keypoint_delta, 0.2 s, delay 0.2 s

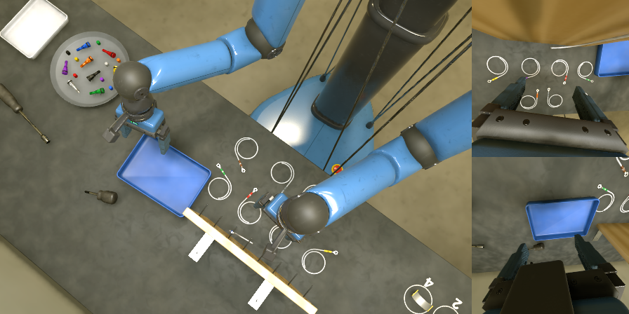R -229 970 229, -9 95 -30, 91 -4 -41, 94. L 82 971 37, -18 98 0, -71 -13 70, 94. Camera 1132, -1 98 19, 100 1 0

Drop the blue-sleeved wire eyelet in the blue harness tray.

R508494495532497480464506523 L509503505
